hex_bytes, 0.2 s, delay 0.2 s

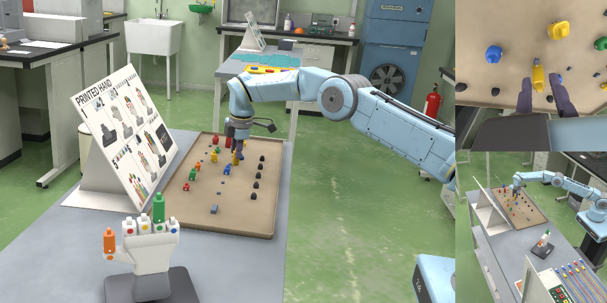R 62 484 1218, -1 100 5, -33 -5 94, 27. Base. Camera 1430, 2 37 93, 100 -7 0

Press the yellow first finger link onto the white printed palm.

7FF80E806800800800FFB800800800
